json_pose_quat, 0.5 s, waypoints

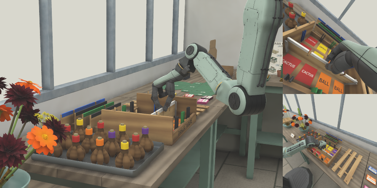R 511 -171 96, 2 1 -100, 99 15 2, 1, tips 20 45 148, 31 64 150, 8 65 150, -14 51 67. Base. Camera -230 1217 467, 51 -84 -20, -85 -52 1
{"arm": {"position": [0.511, -0.171, 0.096], "rotation": [0.004, 0.651, 0.759, 0.011], "gripper": 0.001, "thumb": [0.020, 0.045, 0.148], "index": [0.031, 0.064, 0.150], "middle": [0.008, 0.065, 0.150], "ring": [-0.014, 0.051, 0.067]}, "base": [0.000, 0.000, 0.000]}

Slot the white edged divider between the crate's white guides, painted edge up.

{"arm": {"position": [0.512, -0.171, 0.081], "rotation": [0.005, 0.651, 0.759, 0.011], "gripper": 0.000, "thumb": [0.022, 0.053, 0.145], "index": [0.030, 0.059, 0.148], "middle": [0.008, 0.062, 0.148], "ring": [-0.014, 0.050, 0.068]}}
